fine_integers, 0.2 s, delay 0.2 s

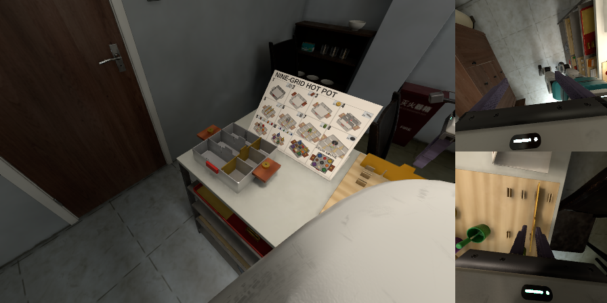R 112 -784 139, 0 0 -100, 16 -99 0, 24. L 301 322 496, 0 0 -100, 0 -100 0, 128. Base. Head -34 45. Camera 137 -46 574, 59 -40 -70, -57 -82 0
11235,-78423,13873,-31313,-2463,54,2374,30105,32169,49644,31414,16,7,12800,0,0,0,-6020,7806

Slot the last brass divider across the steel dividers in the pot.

11964,-78972,11672,-31225,-2779,-31,2374,30103,32169,49646,31413,17,8,12800,-1,3,-1,-6001,7803
